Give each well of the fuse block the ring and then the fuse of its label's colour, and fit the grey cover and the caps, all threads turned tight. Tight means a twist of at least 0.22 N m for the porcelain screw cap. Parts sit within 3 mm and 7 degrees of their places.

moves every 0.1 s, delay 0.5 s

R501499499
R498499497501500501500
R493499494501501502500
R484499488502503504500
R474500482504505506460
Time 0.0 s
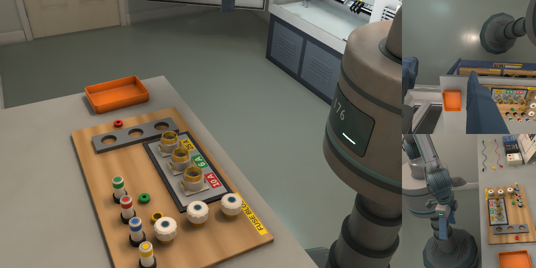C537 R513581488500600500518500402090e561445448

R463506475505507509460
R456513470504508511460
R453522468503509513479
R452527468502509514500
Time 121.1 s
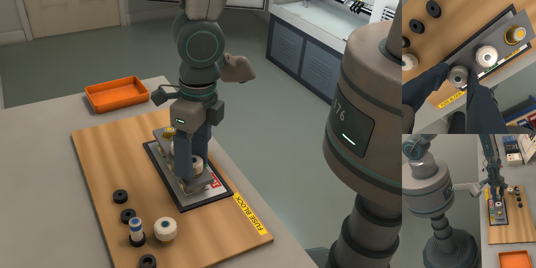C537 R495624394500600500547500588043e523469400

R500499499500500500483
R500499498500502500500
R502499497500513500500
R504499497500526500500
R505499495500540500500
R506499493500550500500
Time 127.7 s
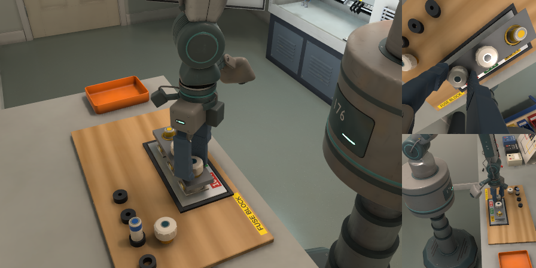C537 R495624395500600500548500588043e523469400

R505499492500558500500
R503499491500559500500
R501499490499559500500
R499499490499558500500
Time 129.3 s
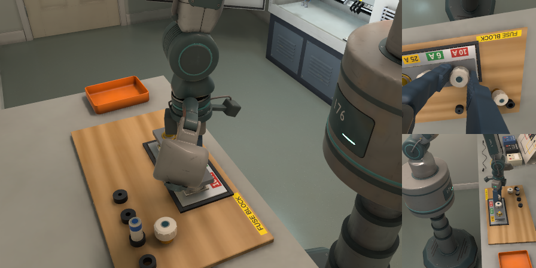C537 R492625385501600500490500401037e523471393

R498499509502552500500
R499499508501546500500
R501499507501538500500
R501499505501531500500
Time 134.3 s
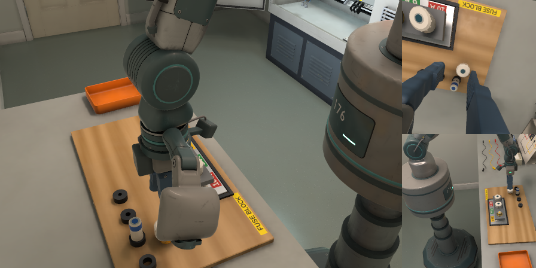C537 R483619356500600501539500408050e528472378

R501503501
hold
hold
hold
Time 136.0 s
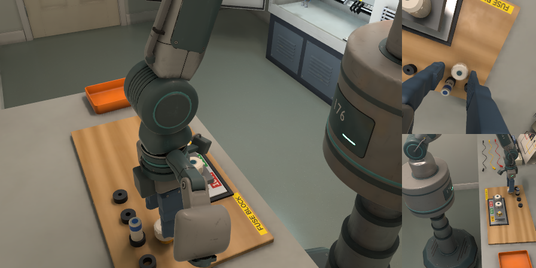C537 R483627354500600500546500411050e525478375

R500502502
hold
hold
hold
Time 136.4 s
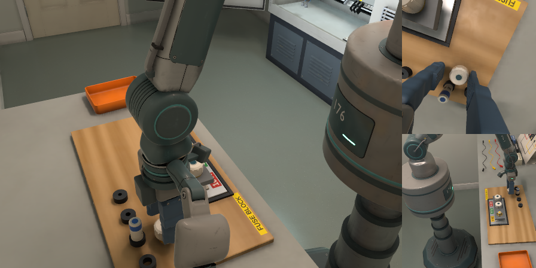C537 R483631355500600500546500411050e523482374

R501498501500500500476
hold
hold
hold
hold
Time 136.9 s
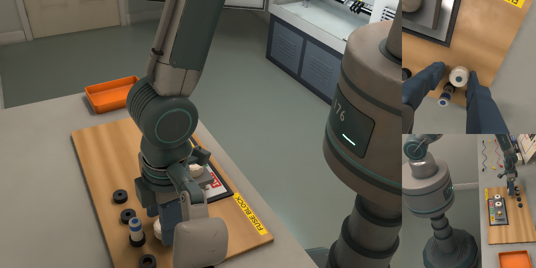C537 R483632355500600500545500411050e522483374

hold
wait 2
R501493506500496500500
R500486512500491500500
R500476522499483500500
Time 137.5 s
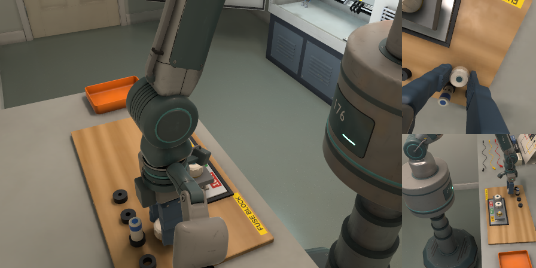C537 R483632355500600500545500411036e522483374

R500470532500475500500
R500466540500468500500
R500467545501464499500
R499472547501462499500
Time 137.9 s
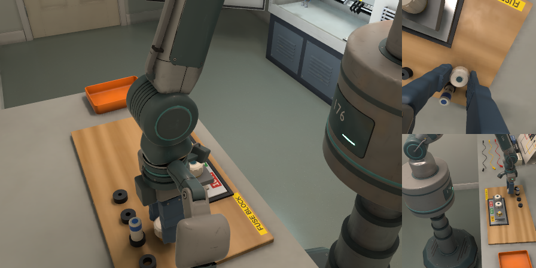C537 R483631357500600500549501413036e522482375

R499479547501462499500
R500488547501462500500
R500495547501462500500
R499498547501462500500
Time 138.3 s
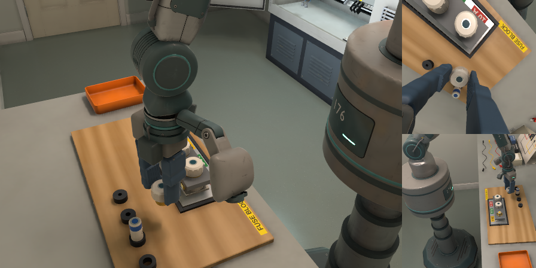C537 R483619370499600499578500437036e525472384

R499499547501462500500
R500499547501462500500
R500499546501463500500
R500499542501467500500
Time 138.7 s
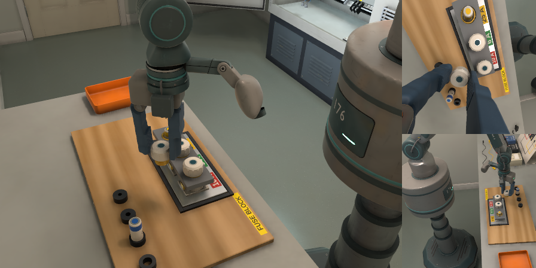C537 R483612389500600499599500487036e527464397

R500500536501471500500
R500501525501479500500
R501502515501487500500
R501503506
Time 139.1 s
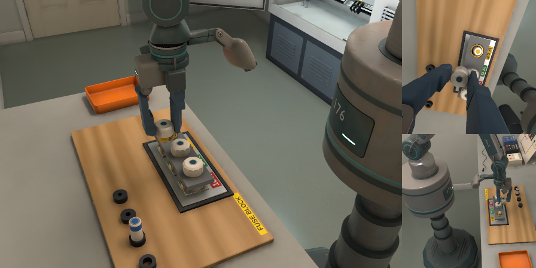C537 R482612411500600499589500546036e526463412

R501504502500498500500
R501504500
R501503499500500501500
hold
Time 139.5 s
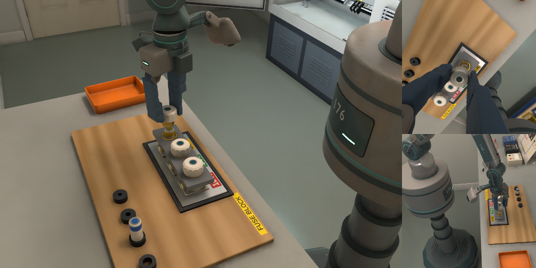C537 R482612422500600500571500571036e526464419

hold
hold
hold
hold
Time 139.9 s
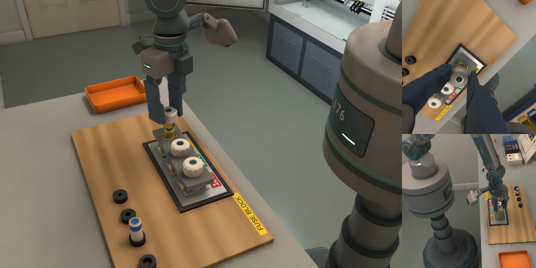C537 R482615423501600500568500573036e525465420

R501499499
R501499498
hold
hold
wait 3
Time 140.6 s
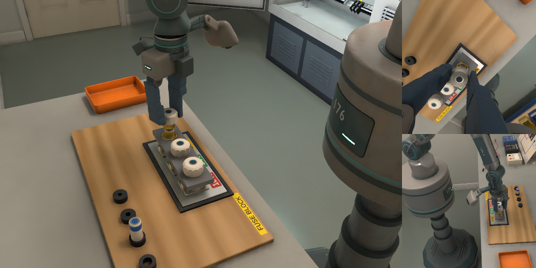C537 R482615423500600500569500573036e525465420

hold
R501501500
R501504501
R501508501
R501510500
R501510500
R501508499
R501506499
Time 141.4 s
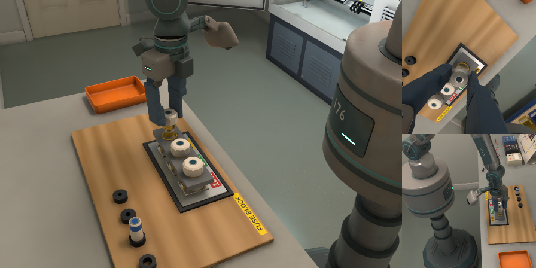C537 R482615422500600500568500573036e524466419

R501504499
R501502500
R501501500
hold
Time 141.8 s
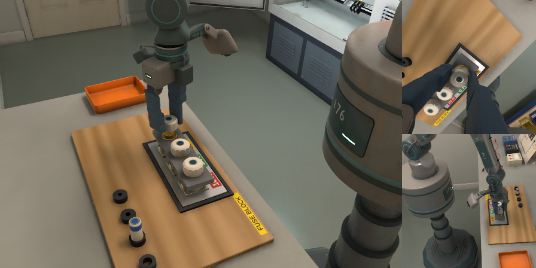C537 R482620423500600500569500573036e522469420

hold
R502501499500513500500
R504501497500527500500
R505501494500542500500
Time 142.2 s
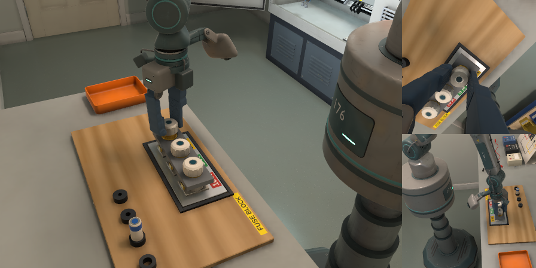C537 R482622423500600500568500573036e521470420

R505501493500551500500
R503501491499556500500
R502501490499557500500
R500501490499557501500
R498501491499557501500
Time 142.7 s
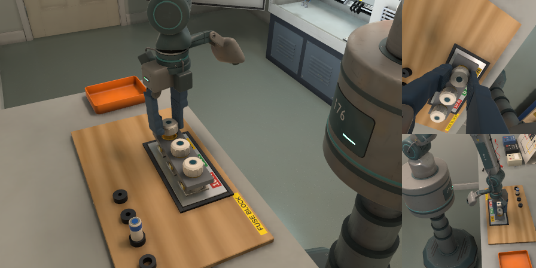C537 R483622422500600501589500546036e521470419

R496501491499557501500
R494501492499557501500
R493501494499557502500
R492501495500557502500
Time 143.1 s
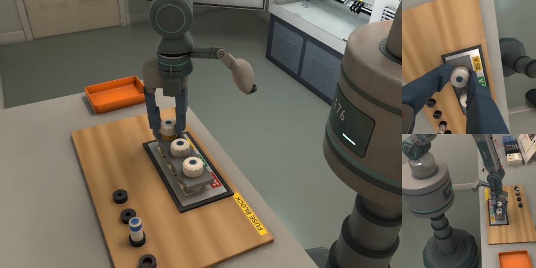C537 R483622418500600501598500478036e521470417

R491501497500557501500
R491501499500557501500
R491501501501557501500
R491501503501557501500
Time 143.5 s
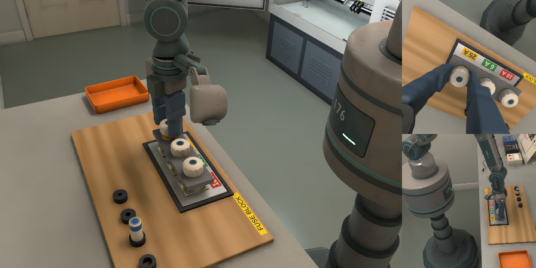C537 R482622415501600500551500414036e520471415

R492501505501557501500
R493501506501557501500
R494501508502557501500
R496501509502557500500
